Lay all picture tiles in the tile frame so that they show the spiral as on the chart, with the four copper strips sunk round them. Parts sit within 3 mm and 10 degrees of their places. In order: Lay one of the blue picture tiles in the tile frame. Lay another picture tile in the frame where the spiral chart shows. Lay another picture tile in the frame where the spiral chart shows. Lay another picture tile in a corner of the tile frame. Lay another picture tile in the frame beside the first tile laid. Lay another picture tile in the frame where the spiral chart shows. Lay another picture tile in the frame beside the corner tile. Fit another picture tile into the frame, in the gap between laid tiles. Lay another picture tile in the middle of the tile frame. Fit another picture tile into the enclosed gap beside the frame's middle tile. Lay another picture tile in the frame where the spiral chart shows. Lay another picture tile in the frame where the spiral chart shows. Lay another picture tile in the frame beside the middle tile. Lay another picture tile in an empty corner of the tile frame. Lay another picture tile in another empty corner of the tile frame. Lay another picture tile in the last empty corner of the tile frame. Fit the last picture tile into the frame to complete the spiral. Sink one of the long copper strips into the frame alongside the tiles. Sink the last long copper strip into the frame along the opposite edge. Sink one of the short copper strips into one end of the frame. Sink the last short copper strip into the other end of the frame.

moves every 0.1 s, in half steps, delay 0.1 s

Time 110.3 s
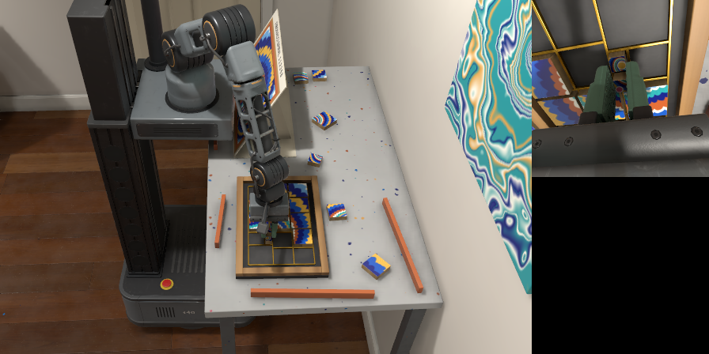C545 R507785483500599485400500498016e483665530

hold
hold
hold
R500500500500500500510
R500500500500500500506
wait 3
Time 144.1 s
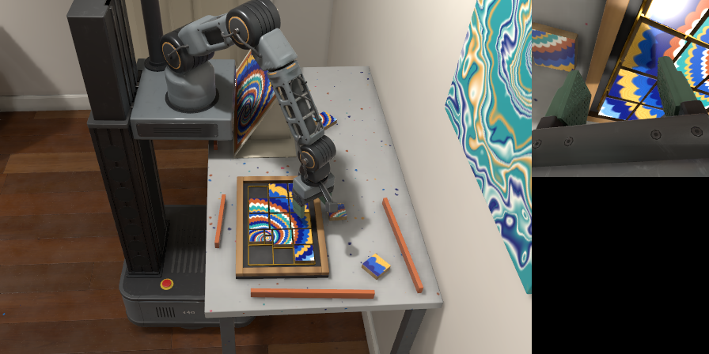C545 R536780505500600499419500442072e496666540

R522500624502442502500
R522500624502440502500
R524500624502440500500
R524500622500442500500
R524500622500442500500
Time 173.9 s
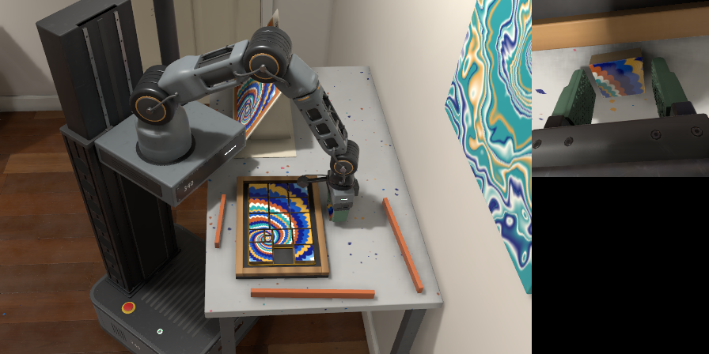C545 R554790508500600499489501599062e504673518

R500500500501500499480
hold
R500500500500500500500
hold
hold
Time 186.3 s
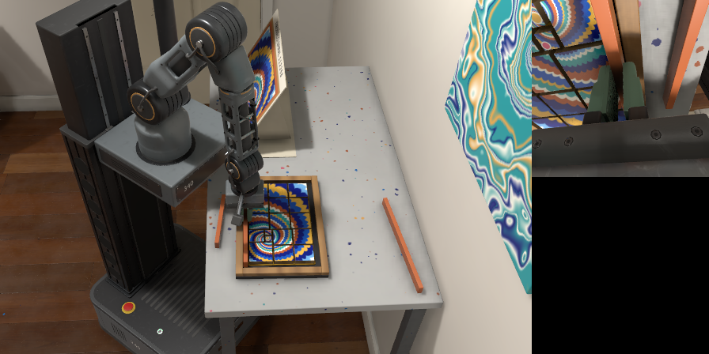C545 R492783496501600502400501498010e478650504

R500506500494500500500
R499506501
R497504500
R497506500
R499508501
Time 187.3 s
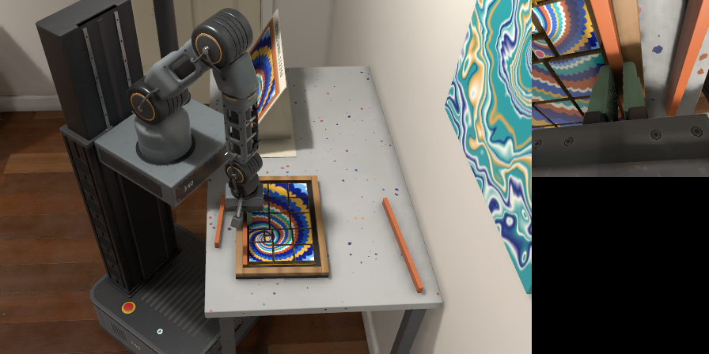C545 R491786496501600499400501498010e481653503

R500500500500500500510
R500500500500500500507
hold
hold
hold
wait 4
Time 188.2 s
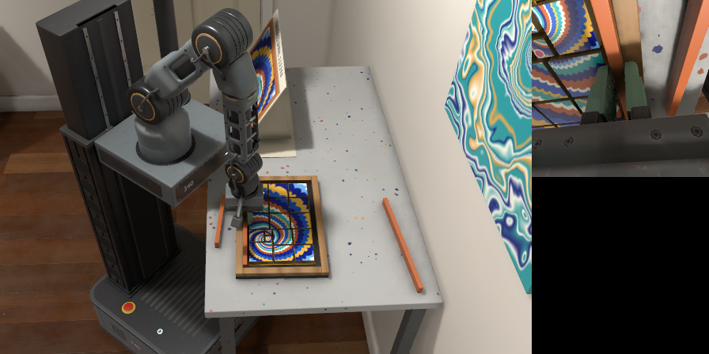C545 R491786496501600500400501498017e481653503

hold
R500486500
R503472500500500500508
R517468500
R537476499500498500500
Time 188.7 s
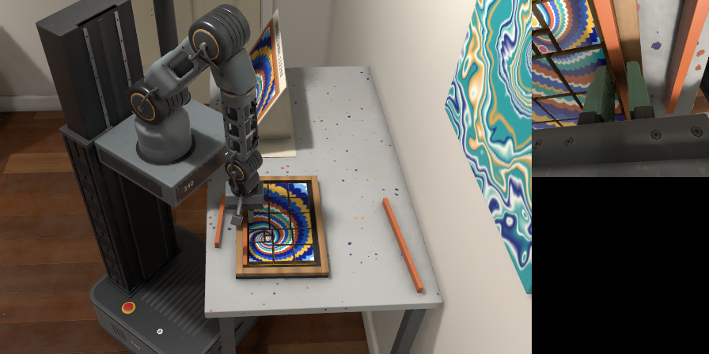C545 R492783496501600499400501498017e478650505

R571488499500496500500
R598496500500496500500
R616500501500496500500
R624500501500496500500
R627500501500496500500
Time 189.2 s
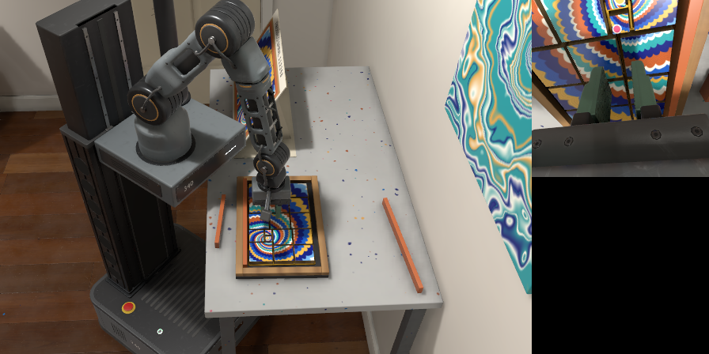C545 R511780496501600499400500495025e483652510

R627500501501496499500
R629496502501494499500
R627494501
R627494501500496500500
R627494501501496499500
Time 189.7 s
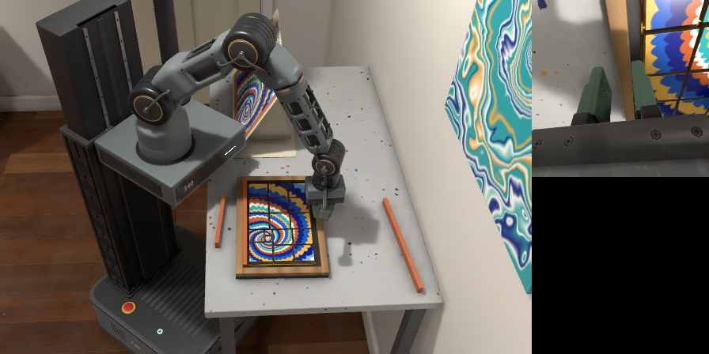C545 R545779497500600500400500491025e496663513

R627494501501496499500
R626492500501496499500
R620494500500494500500
R609494500
R583498500500498497500
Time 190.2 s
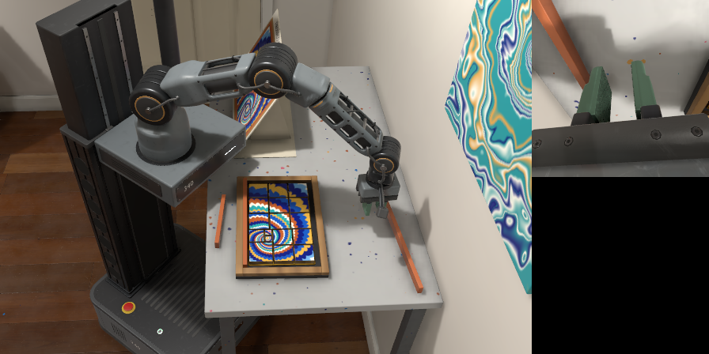C545 R581777498499600500401499486025e511689514

R554498499500498497500
R527498498
R510500498
hold
hold
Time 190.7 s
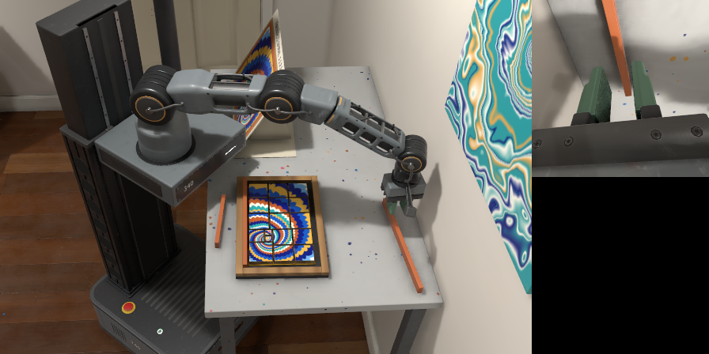C545 R591776498500600500401500485025e513699515

hold
hold
hold
R499500499
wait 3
R501522499
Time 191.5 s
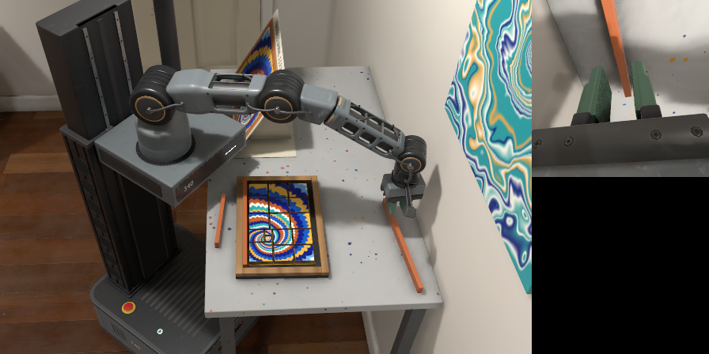C545 R591776498500600500401500485025e513699514

R503544500
R500554500
R500546500
R500532500
R500518500
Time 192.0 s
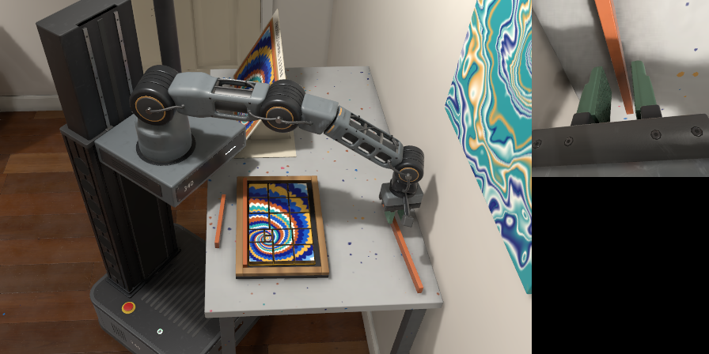C545 R592786497500600500401500485025e514707514

R500508500
hold
hold
R500500500500500500475
hold
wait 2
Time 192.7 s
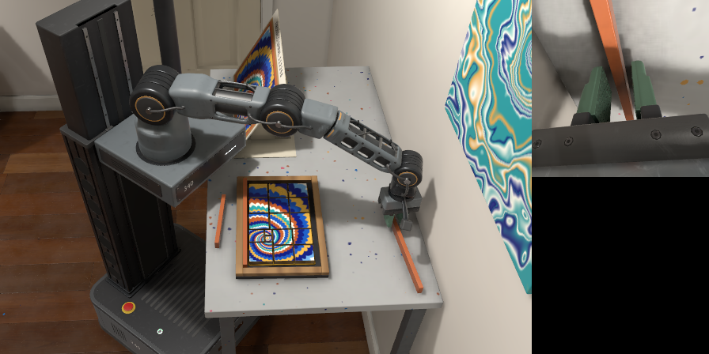C545 R592788497500600500401500485025e514709514

hold
hold
hold
hold
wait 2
R500482500
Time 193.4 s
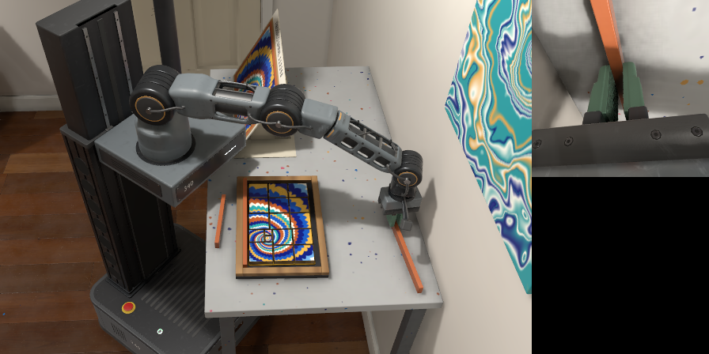C545 R592788498500600500401500485010e514709514

R500464500
R500450500
R497450500
R486456503
R469466509500502500500
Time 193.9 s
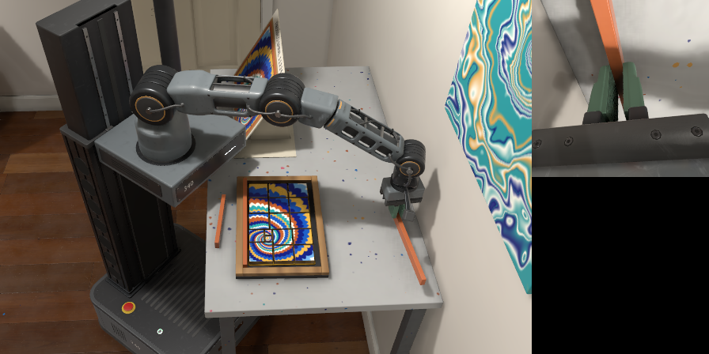C545 R591778498500600500401500485010e514701514

R441480518500504500500
R416490527500506500500
R397496531500506500500
R387498535500506503500
R380502537500508503500
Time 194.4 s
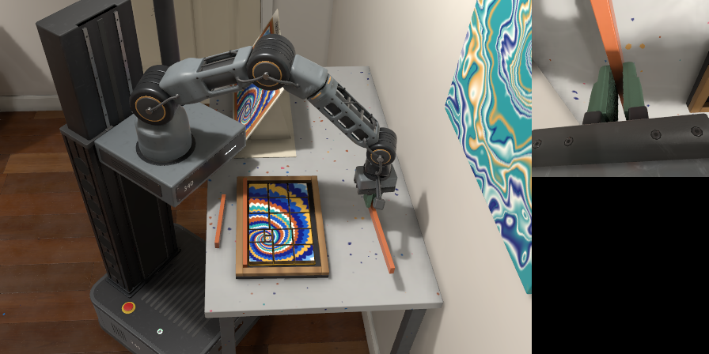C545 R568775504501600500400501490010e504672517

R382502536500508503500
R386506534501508501500
R393508533500506500500
R416512527499506501500
R444512518
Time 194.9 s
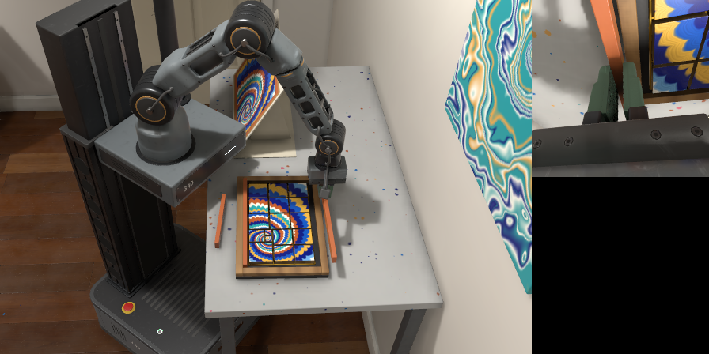C545 R542777512501600500400501496010e495659521

R473510507
hold
hold
hold
R500512497497500500500
R499524496496500499500
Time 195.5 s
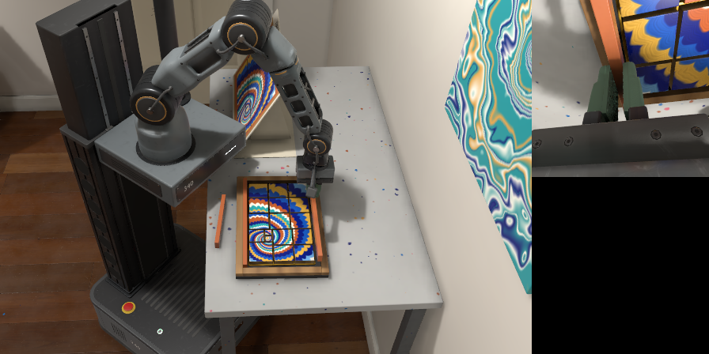C545 R537778514500600500400500497010e493657522

R500524497
R500516500
R499508501
R500504503
R500502503501500501500
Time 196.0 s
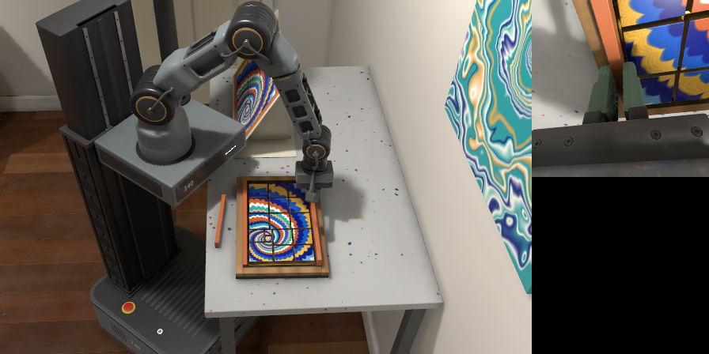C545 R537783513501600498400501497010e496660521

R500502500504500501500
R501504499
R503506497
R503506500
R500506500
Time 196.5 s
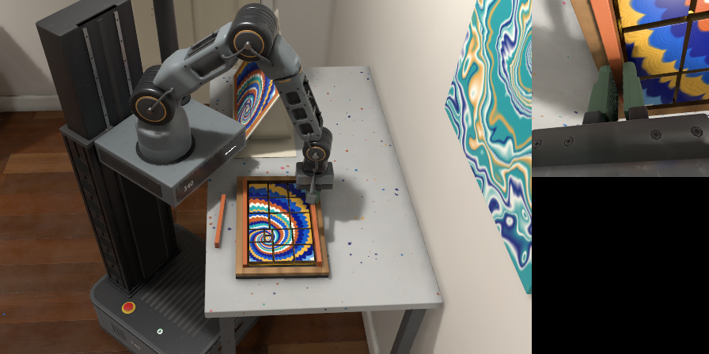C545 R537784514500600500400500497010e497661521

R500508500
R500508500
R500506500
hold
hold
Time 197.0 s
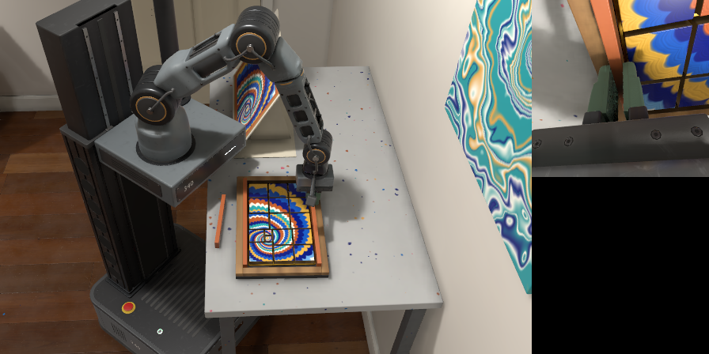C545 R537786514500600500400500497010e498662520

R500500500500500500510
R500500500500500500507
hold
hold
hold
hold
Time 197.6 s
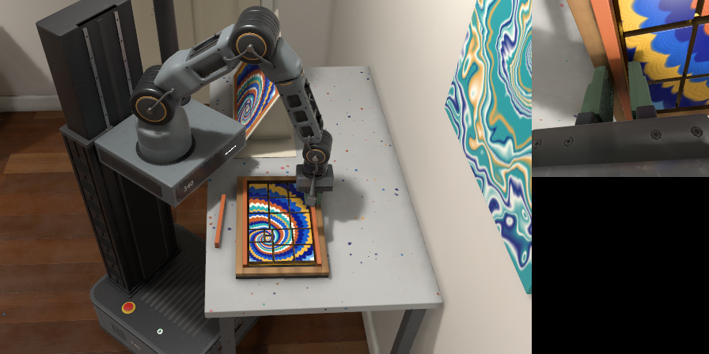C545 R537786514500600500400500497017e498662520

hold
hold
R500486500
R497472497500502500508
R487470487
R476476473500506500500
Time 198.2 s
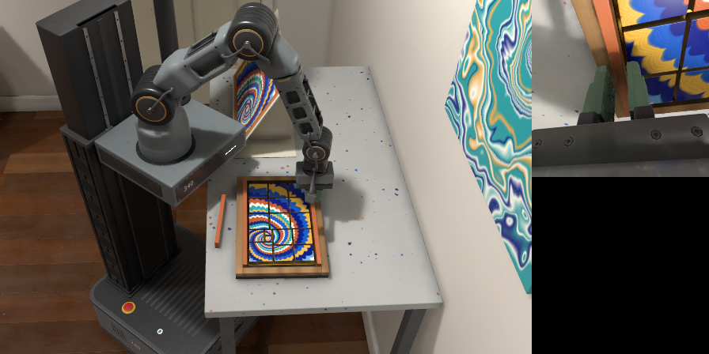C545 R537782513501600500400501498017e496660521

R453486448500512500500
R433494429500518500500
R418498415500520500500
R412500409500522500500
R411500408500522500500
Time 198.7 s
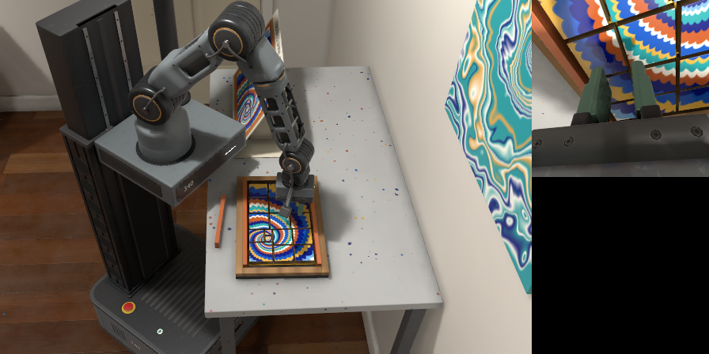C545 R521780496501600500401501511025e488655512

R411500408499522501500
R410500409499522501500
R408502408499522501500
R410502406499522501500
R412500406499522501500
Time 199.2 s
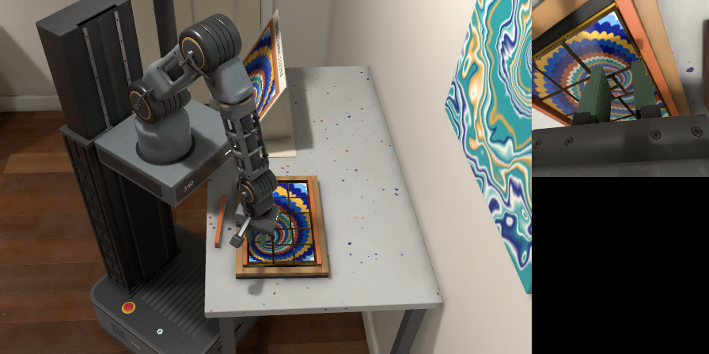C545 R497780472501600500405501531025e475653496

R417500411500520500500
R423502419500518500500
R440502439499514501500
R463500461499510501500
R484500479
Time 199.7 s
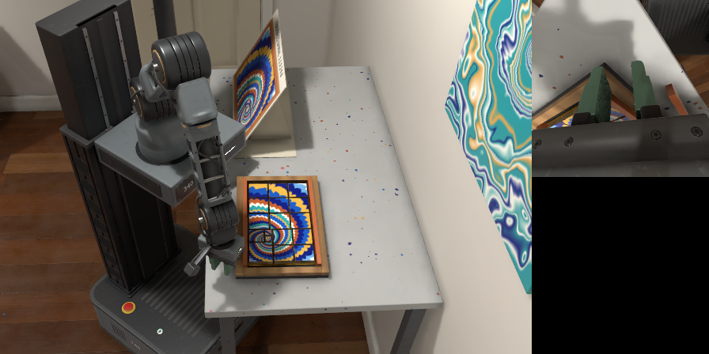C545 R478780452501600500411501546025e462654484

hold
hold
hold
hold
hold
B492500499
